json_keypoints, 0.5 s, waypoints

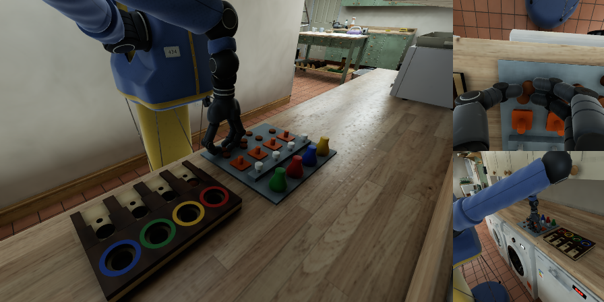R 633 -165 929, -1 0 -100, -5 100 0, 14, tips 0 -21 159, 15 17 161, -15 15 161. Camera 1090 -551 1310, -63 55 -54, 65 76 1
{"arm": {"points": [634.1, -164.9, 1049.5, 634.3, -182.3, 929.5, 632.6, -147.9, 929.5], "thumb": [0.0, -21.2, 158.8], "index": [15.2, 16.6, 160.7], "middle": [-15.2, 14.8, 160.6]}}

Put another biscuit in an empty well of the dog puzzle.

{"arm": {"points": [656.2, -233.2, 1089.6, 656.0, -243.4, 969.6, 655.1, -223.4, 969.6], "thumb": [0.0, -12.2, 154.5], "index": [15.2, 9.7, 156.5], "middle": [-15.2, 7.8, 157.2]}}
